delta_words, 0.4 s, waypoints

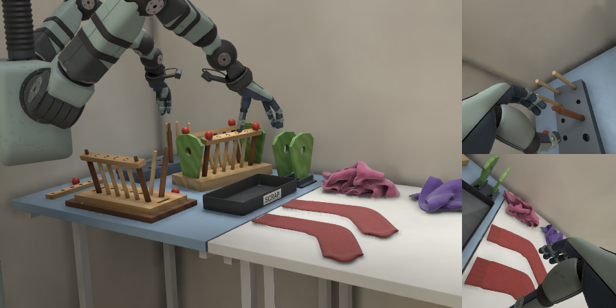R 53 277 1586, 0 100 0, 87 0 49, 81, tips 13 -10 103, 18 89 104, 3 90 105, -11 90 102. L -230 316 2167, -3 100 -5, -14 -6 -99, 37, tips 13 -14 104, 20 -64 105, 5 -64 105, -8 -34 55. Base. Camera 531, -1 21 98, 100 4 0

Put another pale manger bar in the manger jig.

R right 0 L left 4 down 20 away 105 tipaway 3 ccw 6 tipright 2 open 1t500500500i500500500m500500500r500500499 B500500500
